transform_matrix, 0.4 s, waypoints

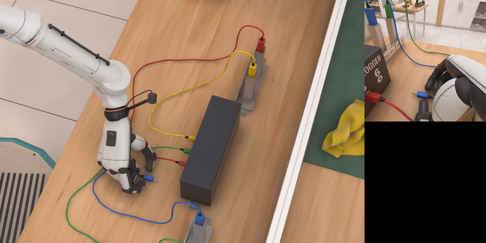R 644 -95 802, 47 -17 -87, -35 -94 0, 13, tips 24 42 154, 25 91 157, 9 61 105, -14 57 94, -30 55 84. Base. Camera 803 -784 2305, -4 50 -86, 100 4 -2
matrix: 0.811 -0.352 0.468 0.644 -0.308 -0.936 -0.172 -0.095 0.498 -0.005 -0.867 0.802; gripper: 0.013; thumb: 0.024 0.042 0.154; index: 0.025 0.091 0.157; middle: 0.009 0.061 0.105; ring: -0.014 0.057 0.094; little: -0.030 0.055 0.084
base: 0.000 0.000 0.000

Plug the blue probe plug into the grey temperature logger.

matrix: 0.811 -0.352 0.468 0.644 -0.307 -0.936 -0.172 -0.095 0.498 -0.004 -0.867 0.798; middle: 0.009 0.062 0.105; ring: -0.014 0.058 0.093
